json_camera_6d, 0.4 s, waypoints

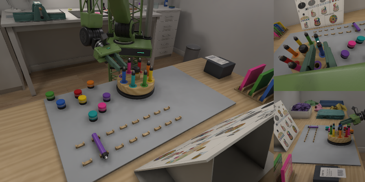R -59 -94 685, 63 68 -37, -72 36 -59, 25. Base. Camera 442, 6 -82 -57
{"arm": {"position": [-0.059, -0.094, 0.685], "rotation": [0.272, -0.638, -0.721, -0.725, 0.357, -0.589], "gripper": 0.025}, "base": [0.000, 0.000, 0.000]}

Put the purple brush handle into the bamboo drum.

{"arm": {"position": [-0.066, -0.107, 0.639], "rotation": [0.359, -0.501, -0.787, -0.736, 0.367, -0.569], "gripper": 0.025}, "base": [0.000, 0.000, 0.000]}
